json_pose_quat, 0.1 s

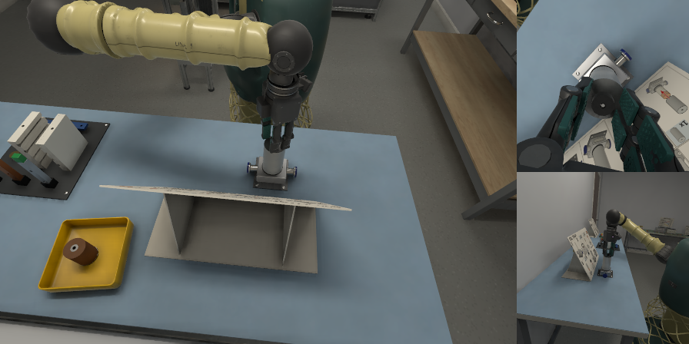R 580 -237 1022, 0 -1 -100, 100 8 0, 37. Base. Camera 969 -422 1504, -52 19 -83, 31 95 3
{"arm": {"position": [0.580, -0.237, 1.022], "rotation": [0.002, 0.679, 0.734, -0.002], "gripper": 0.037}, "base": [0.000, 0.000, 0.000]}

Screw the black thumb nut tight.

{"arm": {"position": [0.580, -0.237, 1.021], "rotation": [0.002, 0.496, 0.868, -0.001]}}
